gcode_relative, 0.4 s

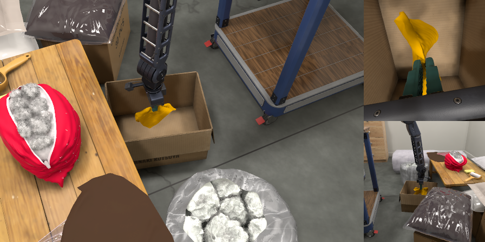R 771 119 234, 0 0 -100, -10 -99 0, 7. Camera 1063 896 1421, -26 -48 -84, -91 42 4

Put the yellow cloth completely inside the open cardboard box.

G91 G1 X-0.3 Y-0.1 Z-91.5 A0.0 B0.0 C0.0 S4.1
